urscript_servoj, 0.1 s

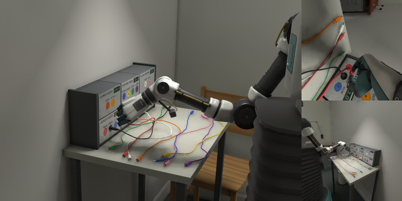R joints 23 -4 87 9 -58 -89, 631 -205 90, 66 -43 -61, 41 89 -19, 2, tips 17 34 106, 18 57 108, 7 45 64, -10 43 57, -22 42 51. Torso joints 439. Base. Camera 296 1158 621, 15 -94 -30, -99 -17 2
servoj([0.4060, -0.0728, 1.5152, 0.1522, -1.0201, -1.5603])
rq_move(251)
set_thumb([0.017, 0.034, 0.106])
set_index([0.018, 0.057, 0.108])
set_middle([0.007, 0.045, 0.064])
set_ring([-0.010, 0.043, 0.057])
set_little([-0.022, 0.042, 0.051])
set_torso([0.439])
set_base([0.000, 0.000, 0.0000])

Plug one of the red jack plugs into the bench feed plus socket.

servoj([0.4346, -0.1030, 1.4153, 0.1887, -0.9774, -1.6429])
rq_move(253)
set_thumb([0.017, 0.039, 0.104])
set_index([0.019, 0.052, 0.106])
set_ring([-0.010, 0.043, 0.056])
set_little([-0.021, 0.041, 0.051])
